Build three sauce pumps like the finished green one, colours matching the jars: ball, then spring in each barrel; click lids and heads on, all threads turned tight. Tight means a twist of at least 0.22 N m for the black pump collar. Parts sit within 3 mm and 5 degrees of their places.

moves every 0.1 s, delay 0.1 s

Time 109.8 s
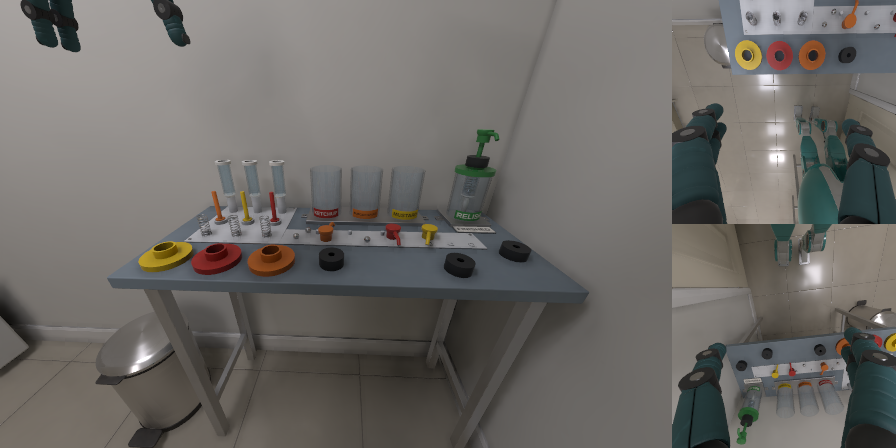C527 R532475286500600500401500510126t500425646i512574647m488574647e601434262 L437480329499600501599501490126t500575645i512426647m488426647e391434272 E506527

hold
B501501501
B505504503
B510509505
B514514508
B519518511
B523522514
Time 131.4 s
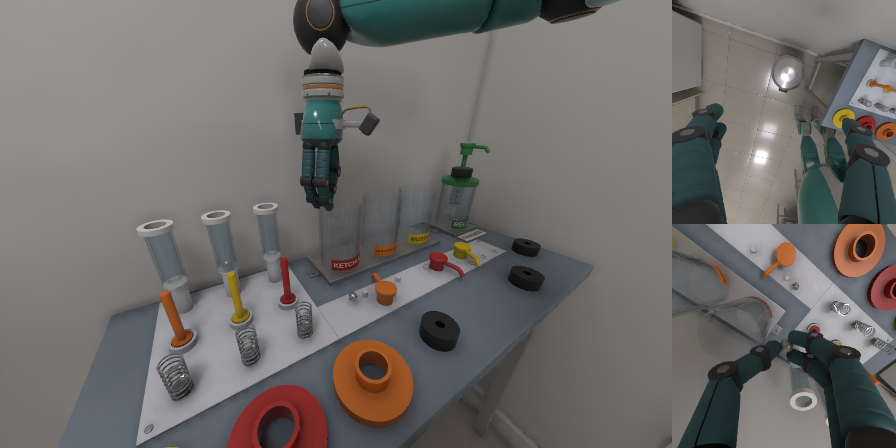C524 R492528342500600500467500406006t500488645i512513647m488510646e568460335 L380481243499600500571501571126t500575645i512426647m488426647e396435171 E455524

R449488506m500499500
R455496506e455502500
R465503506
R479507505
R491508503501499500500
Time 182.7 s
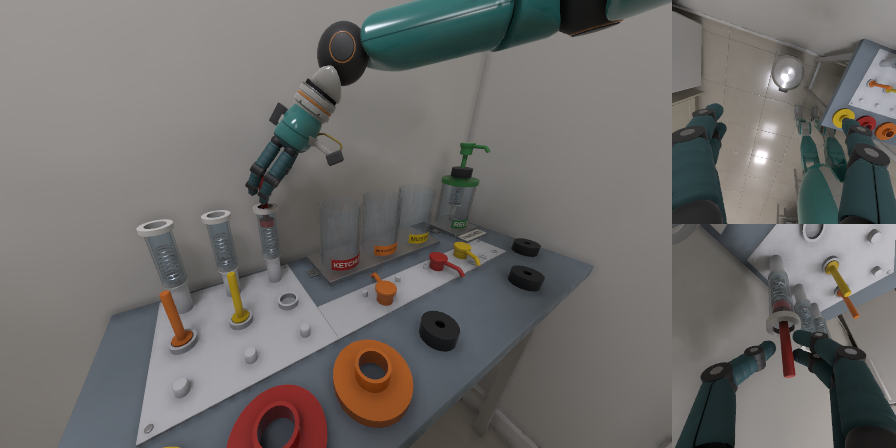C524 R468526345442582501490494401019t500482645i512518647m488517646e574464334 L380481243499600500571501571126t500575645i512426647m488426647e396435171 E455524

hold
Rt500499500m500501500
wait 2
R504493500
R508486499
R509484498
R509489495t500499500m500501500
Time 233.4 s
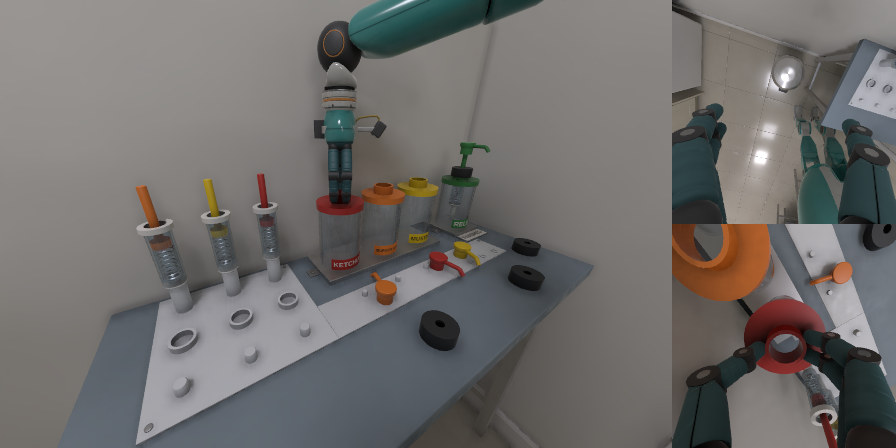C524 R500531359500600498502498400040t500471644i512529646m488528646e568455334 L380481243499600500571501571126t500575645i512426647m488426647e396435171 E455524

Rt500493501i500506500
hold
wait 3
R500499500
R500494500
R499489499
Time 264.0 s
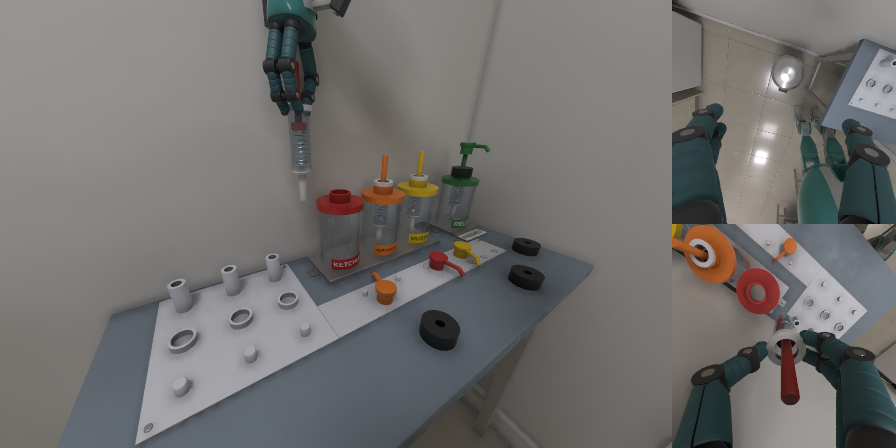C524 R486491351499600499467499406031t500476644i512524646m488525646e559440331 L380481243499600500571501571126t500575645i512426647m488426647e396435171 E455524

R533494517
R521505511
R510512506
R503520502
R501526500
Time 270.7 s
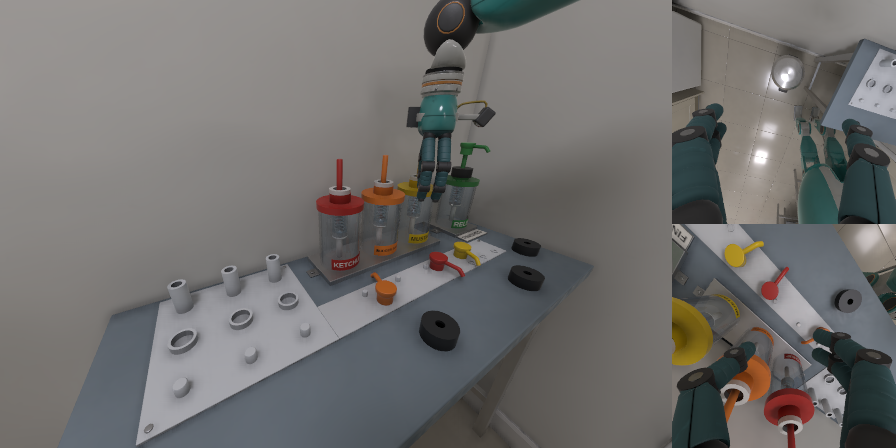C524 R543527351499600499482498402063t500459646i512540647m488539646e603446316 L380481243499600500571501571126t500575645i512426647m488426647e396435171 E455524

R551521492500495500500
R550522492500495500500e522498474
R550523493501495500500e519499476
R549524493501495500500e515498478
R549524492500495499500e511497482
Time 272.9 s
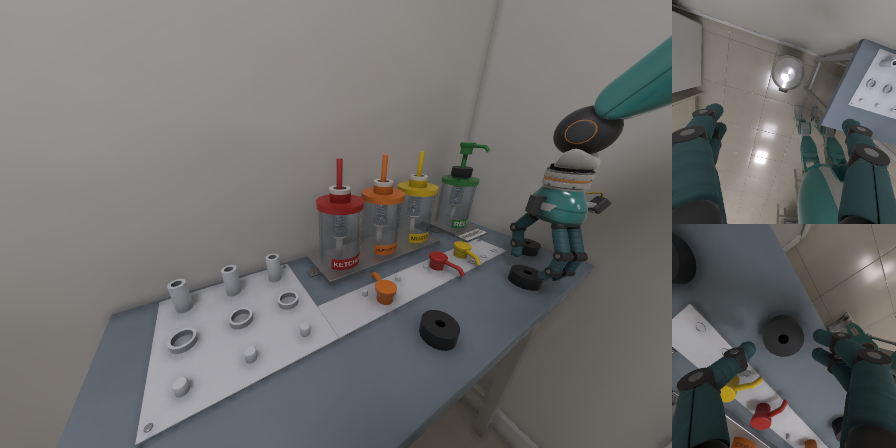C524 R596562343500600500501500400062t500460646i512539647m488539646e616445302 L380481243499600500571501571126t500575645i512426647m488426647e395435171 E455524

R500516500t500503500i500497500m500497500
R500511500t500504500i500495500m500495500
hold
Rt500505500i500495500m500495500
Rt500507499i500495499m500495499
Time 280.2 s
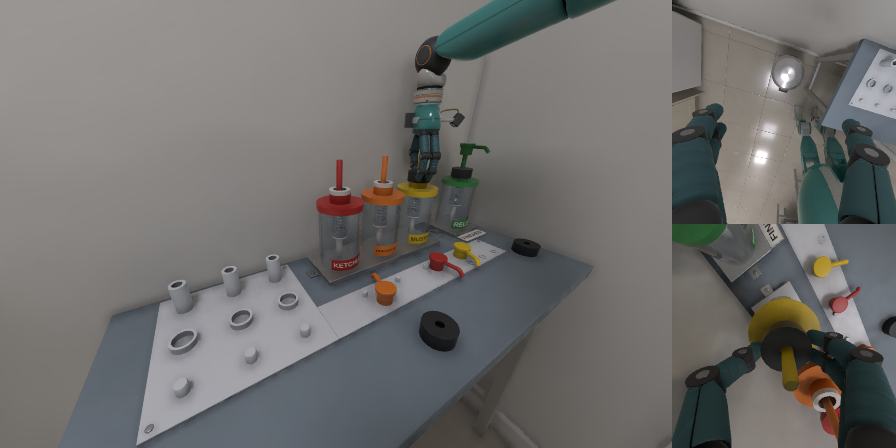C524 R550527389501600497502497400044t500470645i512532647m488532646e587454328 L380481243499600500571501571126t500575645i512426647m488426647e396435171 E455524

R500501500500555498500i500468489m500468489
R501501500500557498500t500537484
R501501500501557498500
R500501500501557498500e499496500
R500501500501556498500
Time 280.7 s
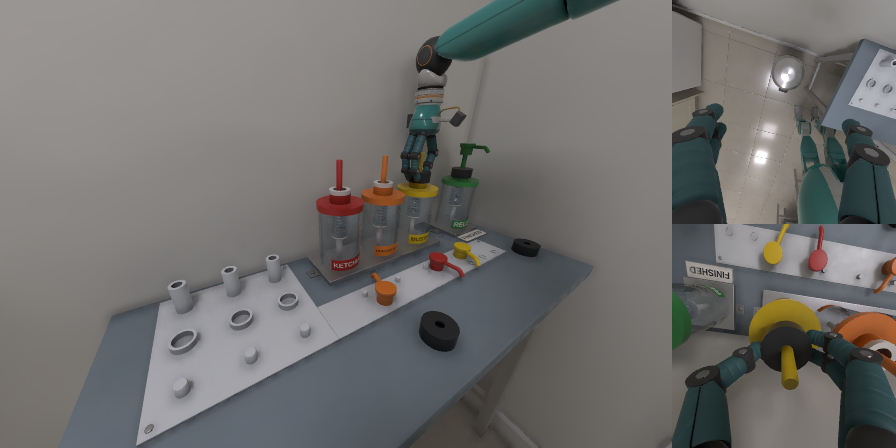C524 R550527389501600497420498440044t500470645i512531646m488531646e588454328 L380481243499600500571501571126t500575645i512426647m488426647e396435171 E455524

R500501499500556498500
R500501499500556498500
R500501499501556497500
R499501499501556497500
R499501499500557497500e497497501
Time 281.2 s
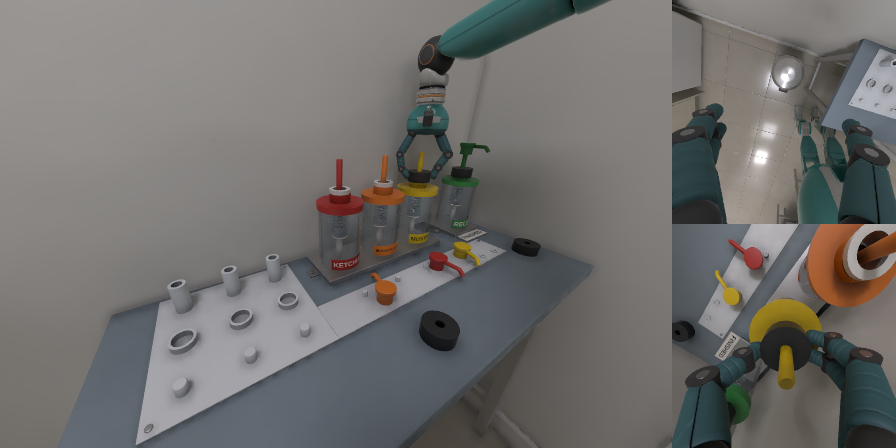C524 R550527388500600497408501539044t500470645i512531646m488531646e588453327 L380481243499600500571501571126t500575645i512426647m488426647e396435171 E455524

R499501499500556497500
R499501499500556497500
R499501499500556498500
R499501499499555498500t500530489i500476493m500477493
R499501500499547498500t500510498i500492499m500492499
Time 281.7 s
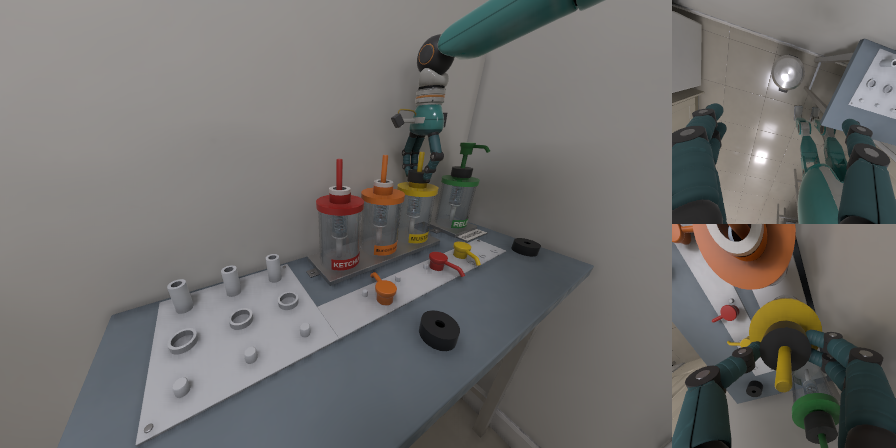C524 R550527388500600498486502599044t500469645i512531646m488531646e588452327 L380481243499600500571501571126t500575645i512426647m488426647e396435171 E455524

R499501500499532499500t500499500i500501500m500501500
R499501499499498500500t500498500i500502500m500502500e497498501
R500501499498466501500t500497500i500503500m500503500e497498501
R500500500499450502500t500496500i500503500m500503500
R500501500499446502500t500495500i500504500m500504500
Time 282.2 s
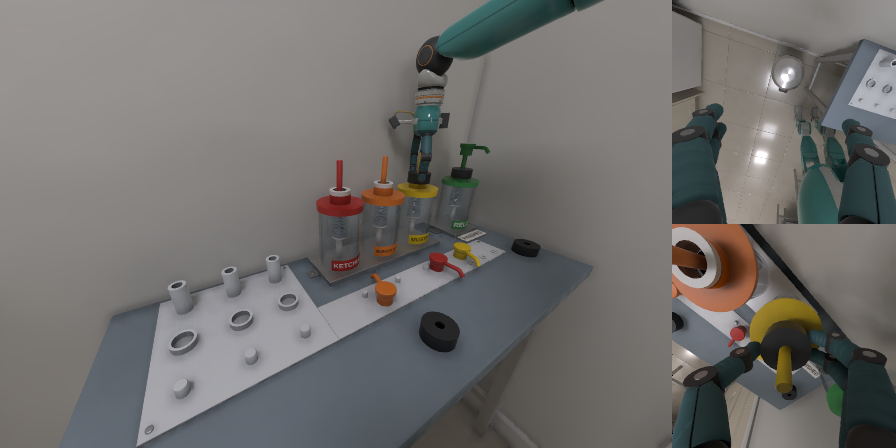C524 R550527388501600497510503599050t500466645i512534646m488534646e588452327 L380481243499600500571501571126t500575645i512426647m488426647e396435171 E455524

R501499501499447502500
R502500501499447501500
R501500501500447502500
R500500501500447502500
R500500501499447502500e498500501 L500500500
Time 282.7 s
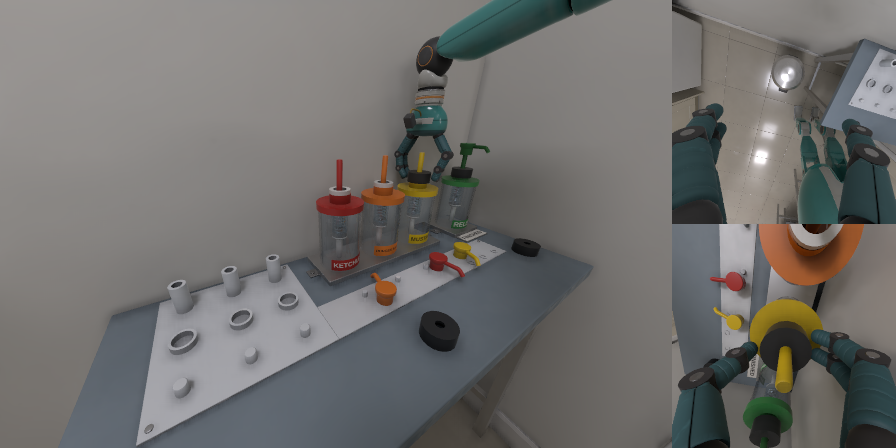C524 R550527388500600497423502563059t500462645i512537646m488537646e588453327 L380481243499600500571501571126t500575645i512426647m488426647e396435171 E455524

R500500501499447502500m500500501
R500500502500448502500
R501501501500448501500
R499500501499447502500
R499500501499447502500e497500502
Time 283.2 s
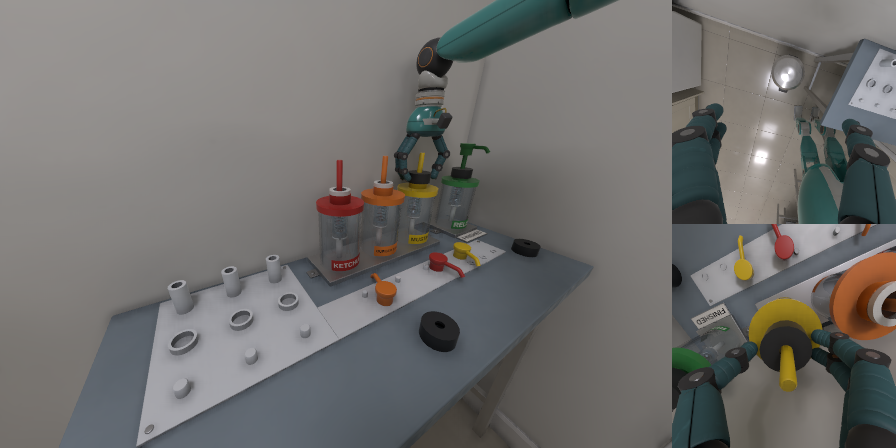C524 R550527389500600497404500471059t500462645i512538646m488538647e588454328 L380481243499600500571501571126t500575645i512426647m488426647e396435171 E455524

R499500501499447502500
R499499500500447502500
R500500500500447502500
R500500500499447502500t500504501i500496501m500496500
R499500500499447501500t500505501i500490501m500490500
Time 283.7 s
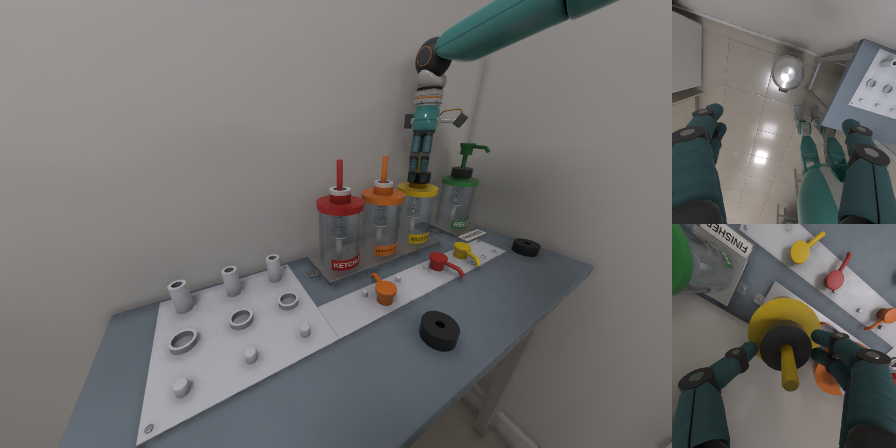C524 R550527389500600497470497405059t500462645i512538646m488538647e588455328 L380481243499600500571501571126t500575645i512426647m488426647e396435171 E455524

R499500500500451501500t500505500i500495500m500495500e498498501
R499500500500469501500t500506500i500500499m500494500
R500500501500488501500t500501499i500498499m500498499
Rt500515496i500486497m500487497
Rt500529490i500475494m500476493
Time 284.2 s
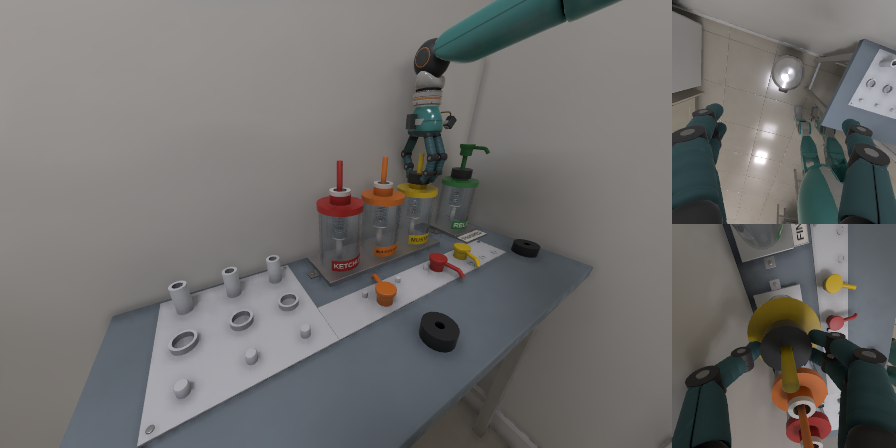C524 R550528389501600496536496407049t500468646i512534646m488532647e587455328 L380481243499600500571501571126t500575645i512426647m488426647e396436171 E455524

R500500501500504500500t500538483i500468490m500468489
R501500501501524499500
R501500501501544498500t500537483i500467489m500467489
R502500501501554498500
R502500500501556498500
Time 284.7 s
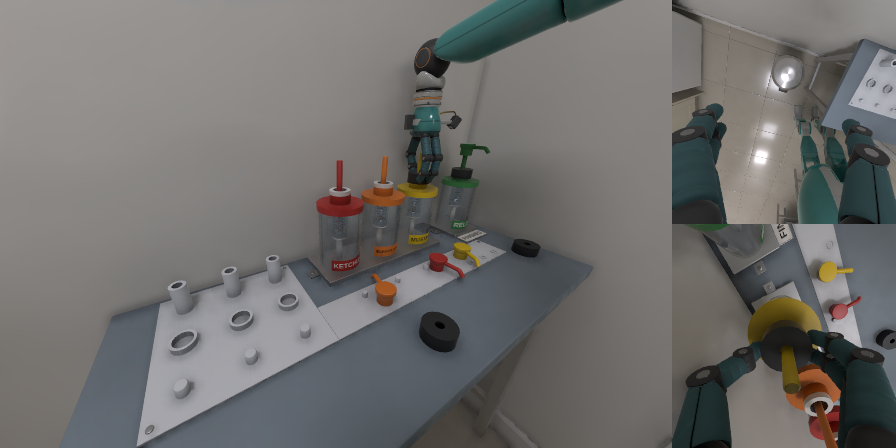C524 R550528389501600496504496400044t500470645i512532646m488531646e587455328 L380481243499600500571501571126t500575645i512426647m488426647e396435171 E455524

R501500500501557498500
R501500500501557498500e500496499
R501500499501556498500
R501500499501556498500t500536484i500468490m500469489
R501500499500556497500
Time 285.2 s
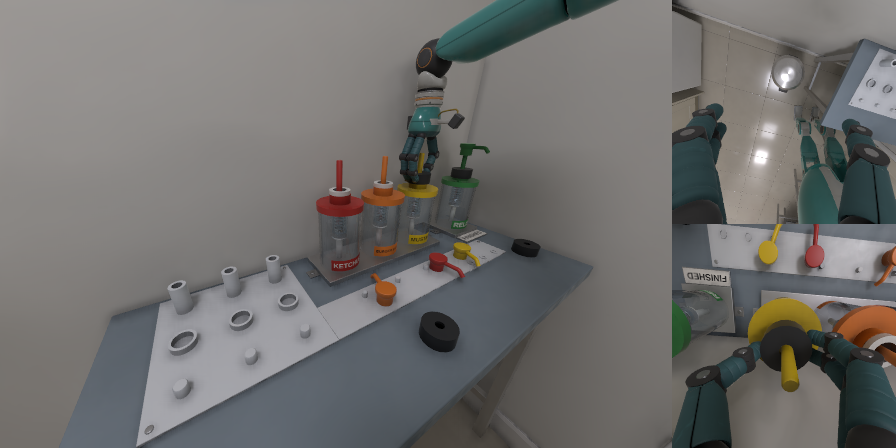C524 R550528389500600497416498446044t500470645i512532646m488531646e587454328 L380481243499600500571501571126t500575645i512426647m488426647e396436171 E455524

R500500498500556497500
R500500498501556497500t500536484i500470490m500470490
R500500498501556496500e499494499
R499500498500557496500
R499500498500556497500
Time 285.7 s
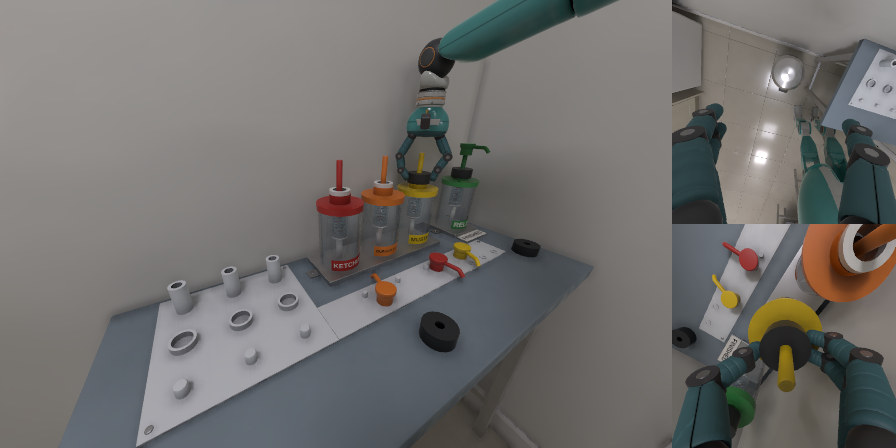C524 R550528389499600497410500545044t500470645i512531646m488530646e588453327 L380481243499600500571501571126t500575645i512426647m488426647e396435171 E455524

R499500498500557497500
R498500498499556497500
R498500499499557497500
R498500499499554498500t500528490i500478494m500478494
R498500499499543498500t500510498i500492499m500492499
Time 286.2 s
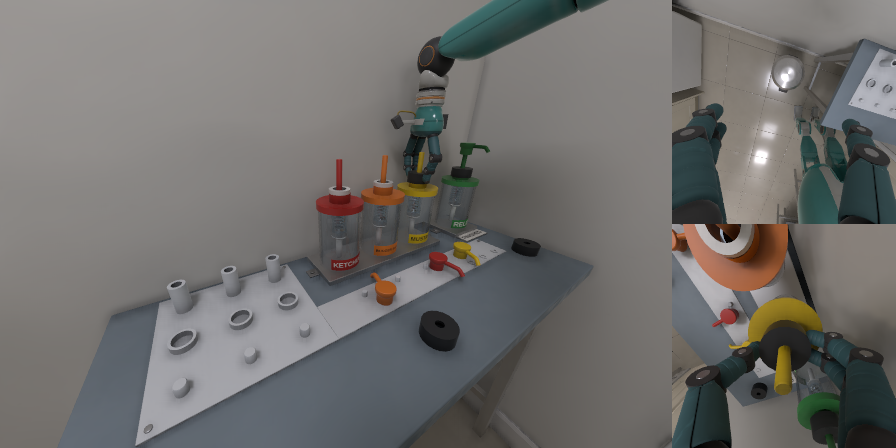C524 R550528388500600499493501600044t500469645i512531646m488530646e588452327 L380481243499600500571501571126t500575645i512426647m488426647e396435171 E455524

R498500500498526499500t500499500i500501500m500501500
R498500500498494500500t500498500i500502500m500502500e495499502
R499500500498464501500t500498499i500503500m500503500
R500500500498449502500t500497500i500503500m500503500
R501501500498446502500t500495500i500505500m500505500
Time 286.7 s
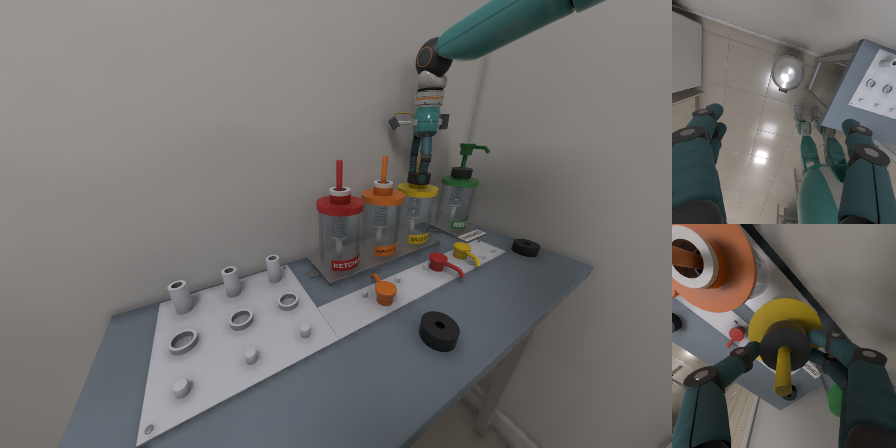C524 R550528388501600498510502599050t500466645i512534646m488533646e588452327 L380481243499600500571501571126t500575645i512426647m488426647e396435171 E455524

R501500500499448502500i500503500
R501500501500448502500m500502500e500499500
R501500501500447502500t500499500i500500501
R501499501499446502500
R501500501499447502500
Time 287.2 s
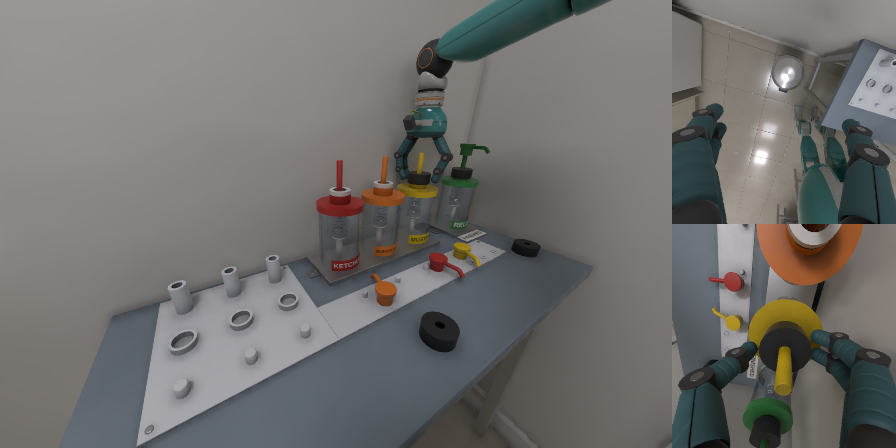C524 R550528388500600497423502564059t500461645i512537646m488537646e588453327 L380481243499600500571501571126t500575645i512426647m488426647e396435171 E455524

R500500501499447502500
R500500501500447502500
R500500501500448502500e499500501
R500500501500447502500
R499500501499446502500
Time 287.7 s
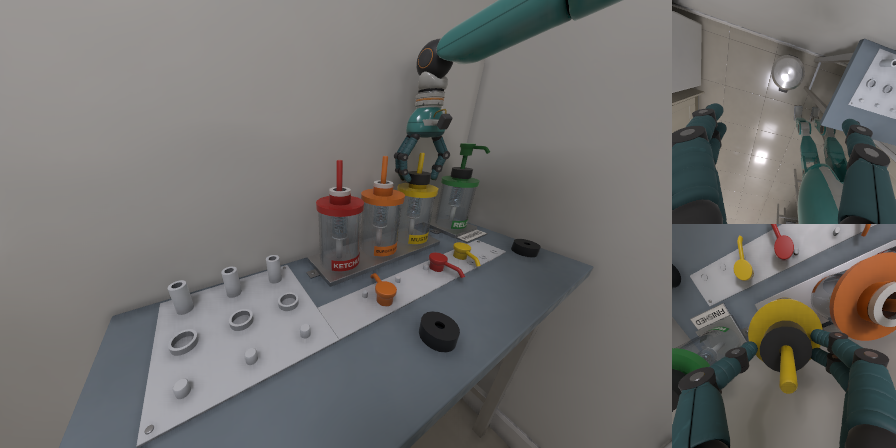C524 R551528389500600497404499472059t500461645i512537647m488537646e588454328 L380481243499600500571501571126t500575645i512426647m488426647e396435171 E455524

R499500501499447501500
R499500501500447502500e498498501
R499500500500447502500
R499500500499448502500t500504500i500496500m500496500
R499500500499448502500t500505500i500495500m500490500
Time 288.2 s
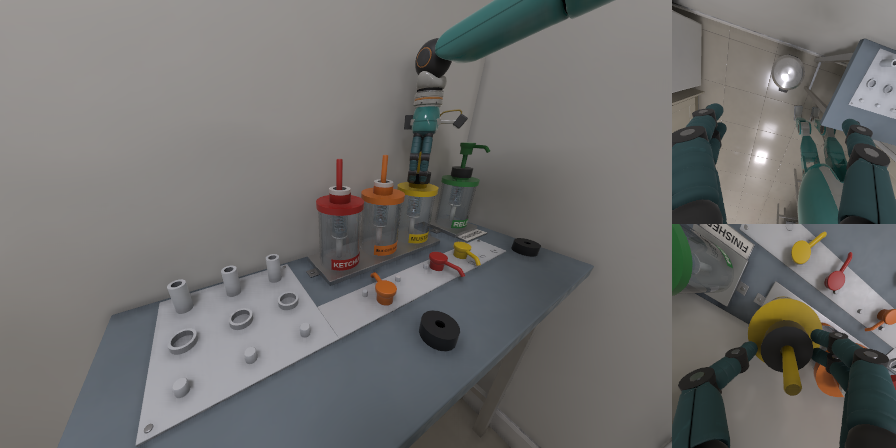C524 R550527389500600497471497404059t500461645i512537647m488537646e587454328 L380481243499600500571501571126t500575645i512426647m488426647e396435171 E455524

R499500500500450502500t500505500i500495500m500495500
R500500500500469501500t500505500i500500499m500501500
R501500501500489500500t500505500m500502500
Rt500501500i500499500m500499500
Rt500514496i500486498m500486498
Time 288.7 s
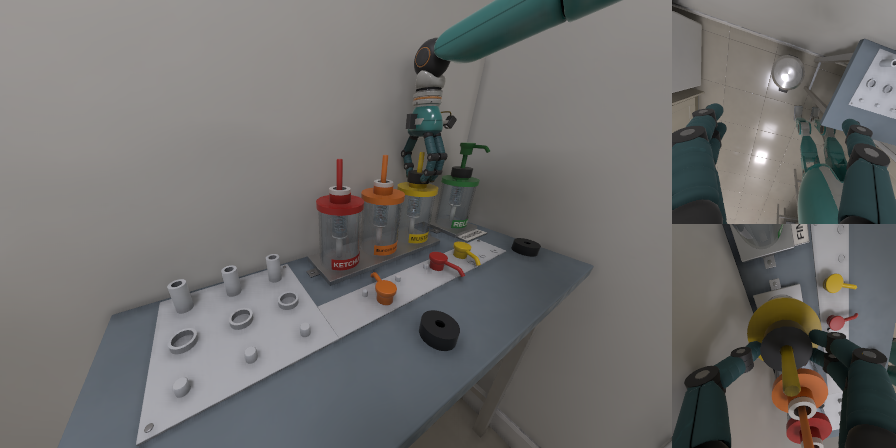C524 R550527389501600496536496407049t500468646i512535646m488534646e587455328 L380481243499600500571501571126t500575645i512426647m488426647e396435171 E455524

R501500500500504500500t500528490i500475494m500475494
R501500500501523499500t500537483i500468490m500468489
R501500501501544498500
R502500501501554498500t500537482i500468489m500468489
R502500501501556498500t500537483e498495500
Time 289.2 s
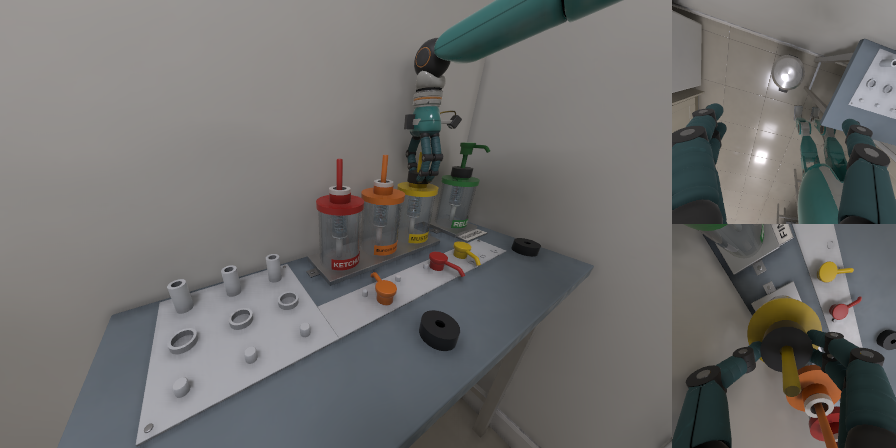C524 R550528389501600496504496400044t500471645i512532646m488531646e587455328 L380481243499600500571501571126t500575645i512426647m488426647e396435171 E455524

R502500500501557497500
R502500500500556497500
R502500499501556498500
R502500499501557497500
R502500499501556497500
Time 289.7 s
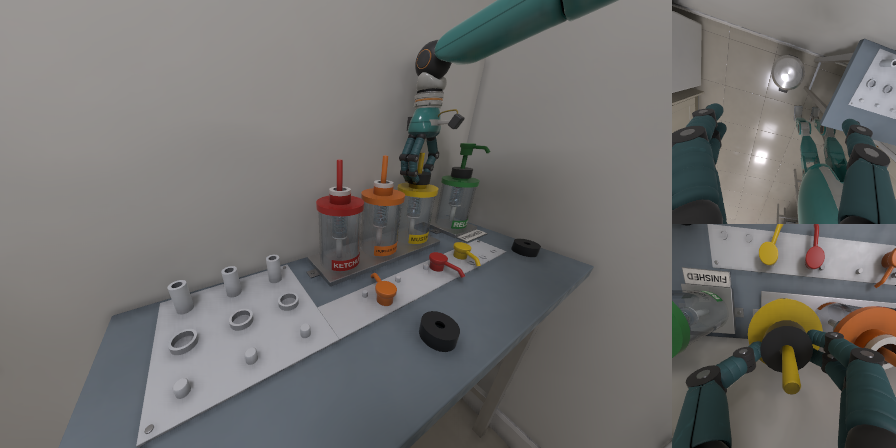C524 R551528389500600496416498446044t500471645i512532646m488531646e587454328 L380481243499600500571501571126t500575645i512426647m488426647e396435171 E455524

R502500498501556497500
R501500498501556496500
R501500498500556496500e499496499
R501500498500556496500
R500500498499557496500
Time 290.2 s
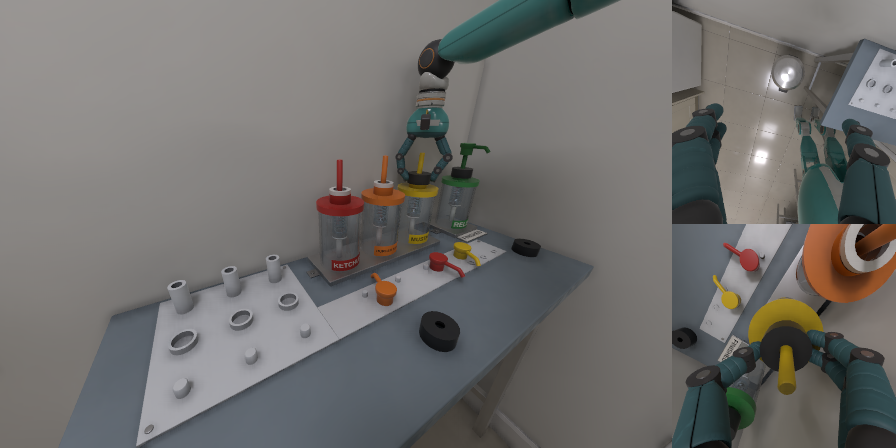C524 R551528388499600497410501544044t500470645i512532646m488531646e588454327 L380481243499600500571501571126t500575645i512426647m488426647e396435171 E455524

R500500498499556496500
R500500497499556496500
R499500498499556497500t500538482i500470490m500470490e496498502
R499500498498554497500t500530489i500477494m500477494
R499499498498542498500t500511498i500492499m500492499
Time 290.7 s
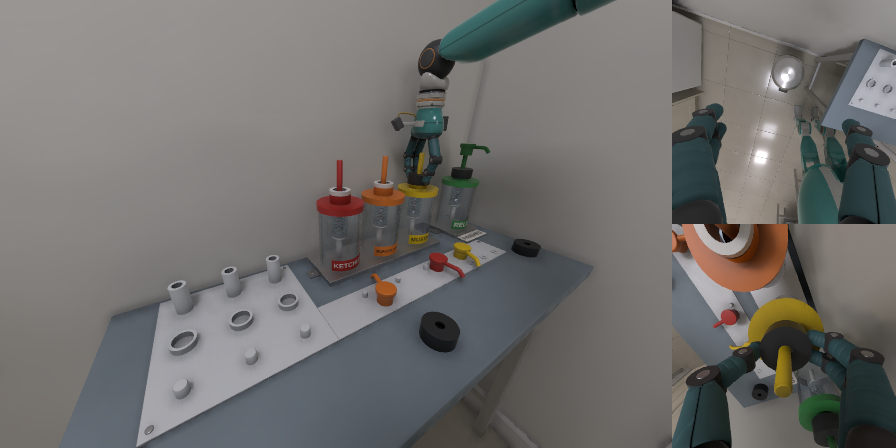C524 R550529388500600498493502600044t500470645i512531646m488530646e589453327 L380481243499600500571501571126t500575645i512426647m488426647e396435171 E455524

R499500498498526498500t500499500i500501500m500501500
R500500498498494500500t500498500i500502500m500502500
R501500499498464501500t500497499i500503500m500503500
R501500500498449502500t500497499i500503500m500503500
R500500500498447502500t500495500i500503500m500505500e497498501
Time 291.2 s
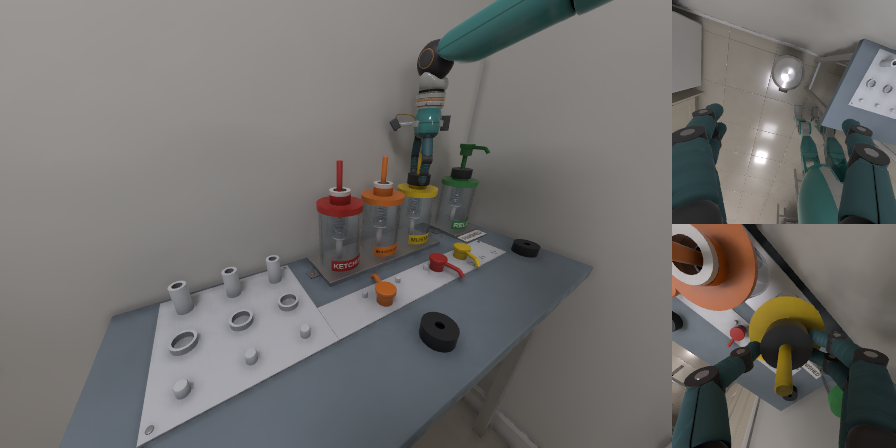C524 R551529388501600497510503599050t500467645i512535646m488533646e588453327 L380482243499600500571501571126t500575645i512426647m488426647e396436171 E455524

R500500500499447502500i500503501
R500500501499447502500i500502501m500503501
R501499502499447502500i500500501m500500501
R501500502499447503500i500498500
R500501501499447503500m500499500
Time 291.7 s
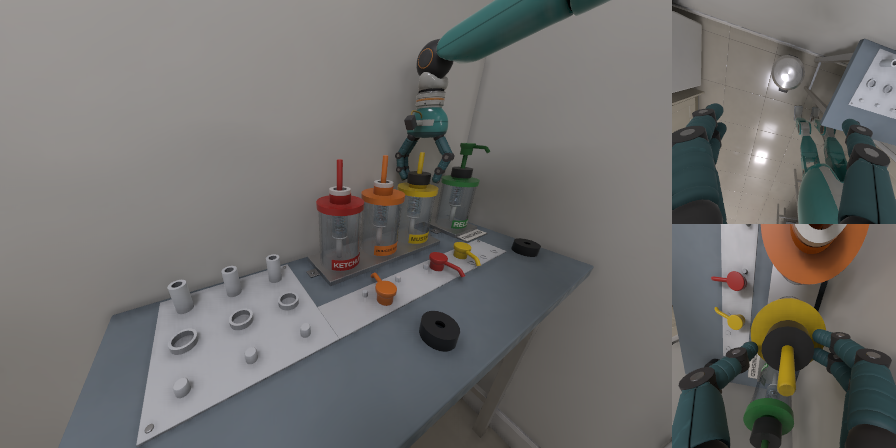C524 R551528388501600496423504563059t500462645i512539647m488538647e587453328 L380481243499600500571501571126t500575645i512426647m488426647e396435171 E455524

R500500501500447502500
R499500502500447502500
R499500502499447502500e497500501
R499500501499447502500
R499499501500447502500
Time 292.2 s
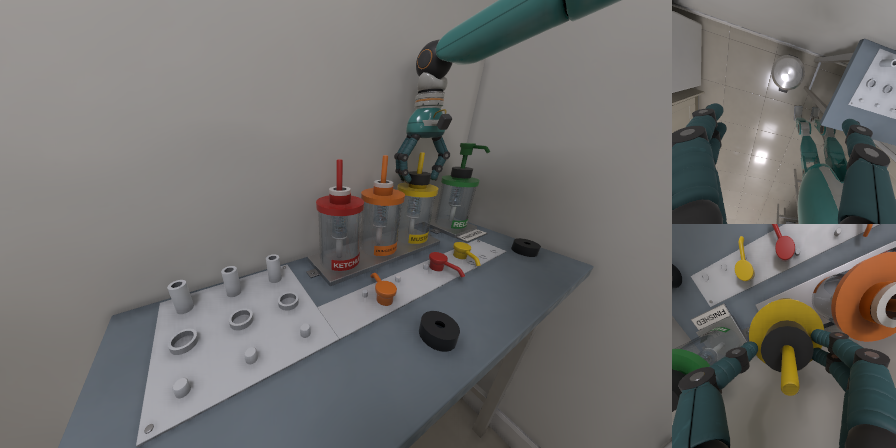C524 R551528389501600496404500471058t500462645i512538647m488537647e587454328 L380481243499600500571501571126t500575645i512426647m488426647e396435171 E455524

R500500501500447502500
R499500501499448502500
R498500500499448502500
R498501500499447502500t500504500i500496500m500496500e499500500
R499500500500447502500t500505500i500490500m500495500
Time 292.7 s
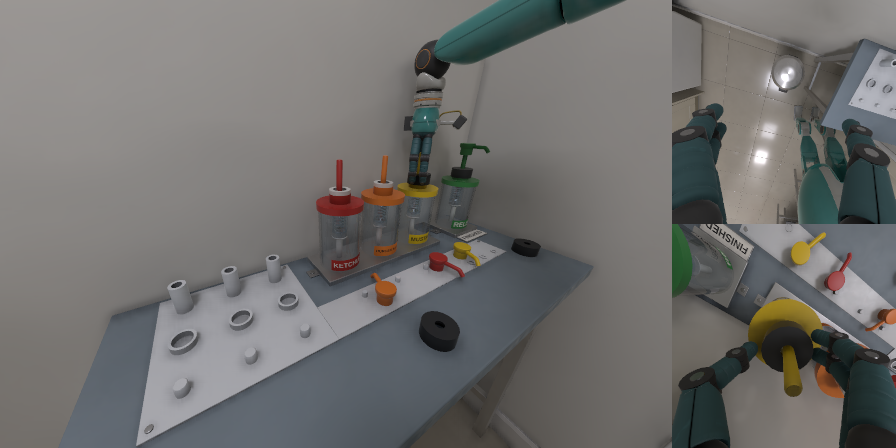C524 R550528389501600496470497405058t500462645i512537647m488537647e587456328 L380481243499600500571501571126t500575645i512426647m488426647e396435171 E455524

R498500500500450502500t500505500i500495500m500495500
R500500500500469501500t500505500i500501500m500495500
R500500500500488501500t500505500m500500499
Rt500506499i500493499m500494499
Rt500520494i500481496m500482496
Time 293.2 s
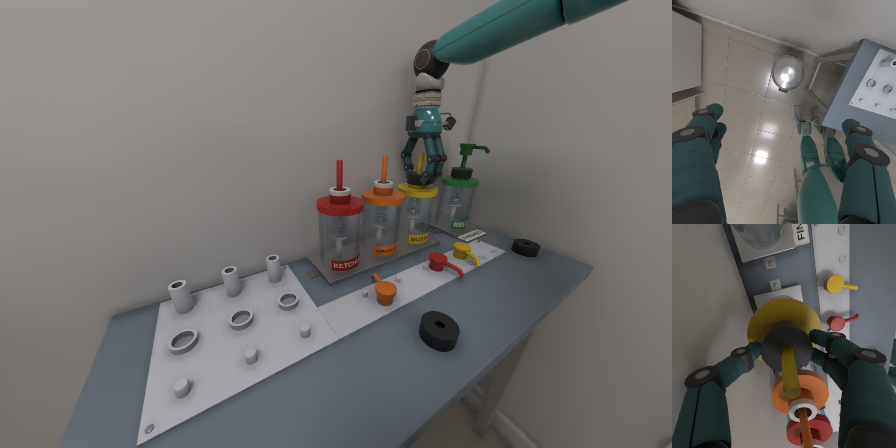C524 R550528389501600497536497407049t500468645i512535647m488534647e587456328 L380481243499600500571501571126t500575645i512426647m488426647e396435171 E455524

R501500500500504500500t500533486i500470491m500471491
R501500501500523499500t500537483i500469490m500468490
R501500501500544498500t500538482i500468489m500468489e497497501
R502500501500555498500t500537483
R502500500501557498500
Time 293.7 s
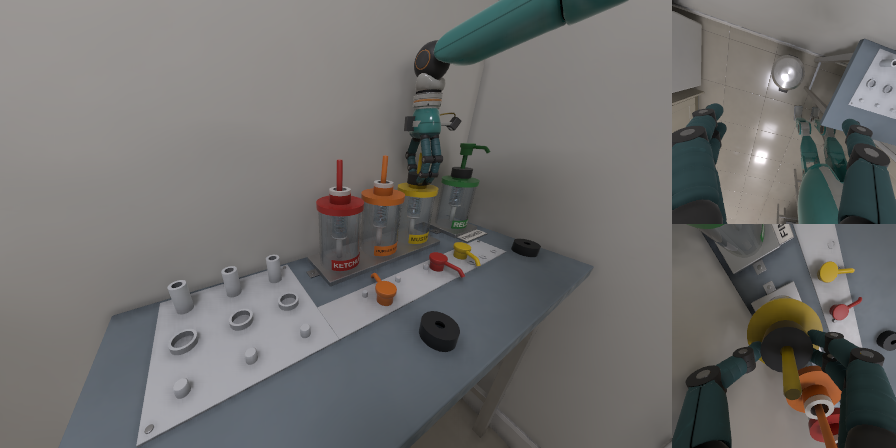C524 R550528389501600496505496400044t500471645i512532646m488532646e587455328 L380481243499600500571501571126t500575645i512426647m488426647e396435171 E455524

R502500500501556498500
R502500500501556498500
R502500499501557498500
R502500499501557498500e501496499
R502500499500557498500
